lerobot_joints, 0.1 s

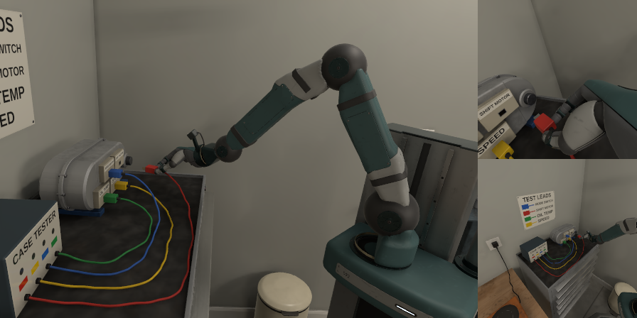R joints 71 23 117 -23 70, 306 -586 75, 74 -40 -54, -49 -87 -2, 6, tips 15 32 124, 16 62 124, 6 44 67. Torso joints 601. Base. Camera 785 216 448, -67 -66 -33, -72 69 9
{"j1.pos": 70.5, "j2.pos": 22.7, "j3.pos": 116.5, "j4.pos": -22.7, "j5.pos": 70.0, "grip.pos": 7, "thumb_x.pos": 15.3, "thumb_y.pos": 31.6, "thumb_z.pos": 123.7, "index_x.pos": 15.7, "index_y.pos": 62.4, "index_z.pos": 124.4, "middle_x.pos": 6.0, "middle_y.pos": 43.6, "middle_z.pos": 66.6, "t1.pos": 600.8, "forward.pos": 0.0, "left.pos": 0.0, "turn_left.pos": 0.0}

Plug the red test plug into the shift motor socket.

{"j1.pos": 68.2, "j2.pos": 23.8, "j3.pos": 111.6, "j4.pos": -18.8, "j5.pos": 69.4, "grip.pos": 0, "thumb_x.pos": 15.9, "thumb_y.pos": 35.1, "thumb_z.pos": 123.0, "index_x.pos": 15.9, "index_y.pos": 59.7, "index_z.pos": 123.7, "middle_x.pos": 6.0, "middle_y.pos": 43.6, "middle_z.pos": 66.5, "t1.pos": 600.8, "forward.pos": 0.1, "left.pos": 0.0, "turn_left.pos": 0.0}
